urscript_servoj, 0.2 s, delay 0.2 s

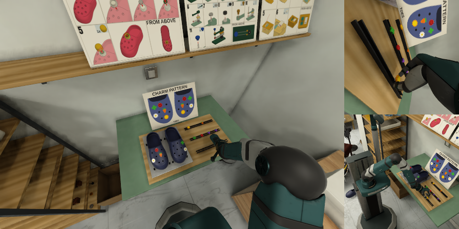R joints -57 45 112 -25 -44, 391 483 868, 51 2 -86, -1 100 1, 10, tips 15 29 125, 15 66 126, 7 44 71. Torso joints 671. Base. Head 70 50. Camera -33 246 1618, 22 60 -77, 94 -34 0
servoj([-0.9919, 0.7892, 1.9600, -0.4346, -0.7680])
rq_move(228)
set_thumb([0.015, 0.029, 0.125])
set_index([0.015, 0.066, 0.126])
set_middle([0.007, 0.044, 0.071])
set_torso([0.671])
set_base([0.000, 0.000, 0.0000])
set_head([1.2200, 0.8741])

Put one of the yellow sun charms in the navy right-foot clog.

servoj([-1.0397, 0.6495, 2.1362, -0.5680, -0.6326])
rq_move(255)
set_thumb([0.015, 0.034, 0.124])
set_index([0.016, 0.062, 0.126])
set_middle([0.007, 0.043, 0.071])
set_base([0.000, 0.000, 0.0003])
